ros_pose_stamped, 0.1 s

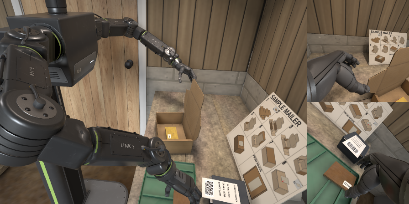R 517 -306 907, 0 0 -100, 100 -4 0, 70, tips 13 -2 105, 18 81 105, 3 80 105, -11 81 102, -24 81 89. L 546 293 1042, 8 -74 -67, -99 -11 0, 60, tips 13 -3 105, 17 -75 106, 4 -75 105, -10 -76 102, -23 -77 91. Base. Camera 465 -686 1440, -9 87 -48, 99 11 2
right_pose: {position: {x: 0.5168, y: -0.3063, z: 0.9070}, orientation: {x: 0.720, y: 0.694, z: -0.001, w: 0.001}}
right_gripper: {position: 0.0702}
right_thumb: {thumb_x: 0.0127, thumb_y: -0.0023, thumb_z: 0.1045}
right_index: {index_x: 0.0181, index_y: 0.0809, index_z: 0.1054}
right_middle: {middle_x: 0.0030, middle_y: 0.0801, middle_z: 0.1053}
right_ring: {ring_x: -0.0106, ring_y: 0.0811, ring_z: 0.1020}
right_little: {little_x: -0.0236, little_y: 0.0811, little_z: 0.0894}
left_pose: {position: {x: 0.5464, y: 0.2932, z: 1.0422}, orientation: {x: 0.680, y: -0.609, z: 0.302, w: 0.273}}
left_gripper: {position: 0.0597}
left_thumb: {thumb_x: 0.0126, thumb_y: -0.0029, thumb_z: 0.1046}
left_index: {index_x: 0.0174, index_y: -0.0751, index_z: 0.1058}
left_middle: {middle_x: 0.0037, middle_y: -0.0753, middle_z: 0.1053}
left_ring: {ring_x: -0.0102, ring_y: -0.0757, ring_z: 0.1021}
left_little: {little_x: -0.0230, little_y: -0.0772, little_z: 0.0909}
base: {forward: 0.0000, left: 0.0000, turn_left: 0.000}

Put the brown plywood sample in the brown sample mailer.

right_pose: {position: {x: 0.5177, y: -0.3058, z: 0.9074}, orientation: {x: 0.720, y: 0.694, z: 0.000, w: -0.001}}
right_gripper: {position: 0.0703}
right_thumb: {thumb_x: 0.0128, thumb_y: -0.0022, thumb_z: 0.1046}
right_index: {index_x: 0.0181, index_y: 0.0810, index_z: 0.1054}
right_middle: {middle_x: 0.0031, middle_y: 0.0802, middle_z: 0.1053}
right_ring: {ring_x: -0.0106, ring_y: 0.0809, ring_z: 0.1020}
right_little: {little_x: -0.0236, little_y: 0.0811, little_z: 0.0895}
left_pose: {position: {x: 0.5461, y: 0.2931, z: 1.0424}, orientation: {x: 0.680, y: -0.609, z: 0.302, w: 0.274}}
left_gripper: {position: 0.0598}
left_thumb: {thumb_x: 0.0128, thumb_y: -0.0034, thumb_z: 0.1047}
left_index: {index_x: 0.0174, index_y: -0.0753, index_z: 0.1058}
left_middle: {middle_x: 0.0037, middle_y: -0.0754, middle_z: 0.1053}
left_ring: {ring_x: -0.0102, ring_y: -0.0759, ring_z: 0.1021}
left_little: {little_x: -0.0229, little_y: -0.0770, little_z: 0.0912}
